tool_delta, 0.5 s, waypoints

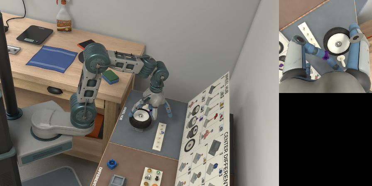R 183 1027 1103, 0 100 0, -12 0 99, 12, tips 0 -15 126, 98 0 155, 0 15 126, -98 0 155. Base. Camera 1143, 8 63 77, 99 -12 0

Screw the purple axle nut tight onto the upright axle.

R537524506500500391488t500504496i500500500m500492494r500500500 B500500500
